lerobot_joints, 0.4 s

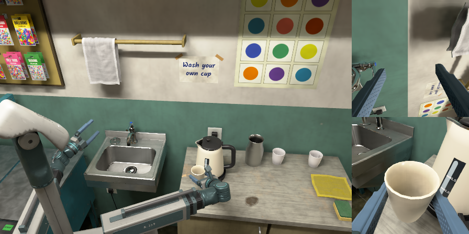R joints 81 12 12 67 -93 88, 333 -541 131, 90 21 -39, 23 -97 1, 62. L joints -7 3 46 -69 40 -16, 660 -49 279, 69 -69 23, -16 16 97, 80. Torso joints 555. Camera -656 -270 1130, 83 -14 -54, -19 -98 -3
{"right_j1.pos": 80.7, "right_j2.pos": 12.5, "right_j3.pos": 12.5, "right_j4.pos": 67.1, "right_j5.pos": -93.4, "right_j6.pos": 88.1, "right_grip.pos": 78, "left_j1.pos": -7.0, "left_j2.pos": 2.8, "left_j3.pos": 45.9, "left_j4.pos": -68.8, "left_j5.pos": 40.0, "left_j6.pos": -16.4, "left_grip.pos": 100, "t1.pos": 554.8}

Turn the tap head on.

{"right_j1.pos": 69.6, "right_j2.pos": 6.9, "right_j3.pos": 6.9, "right_j4.pos": 67.2, "right_j5.pos": -97.0, "right_j6.pos": 86.8, "right_grip.pos": 66, "left_j1.pos": -7.4, "left_j2.pos": 4.2, "left_j3.pos": 47.2, "left_j4.pos": -68.7, "left_j5.pos": 39.6, "left_j6.pos": -16.6, "left_grip.pos": 100, "t1.pos": 554.8}
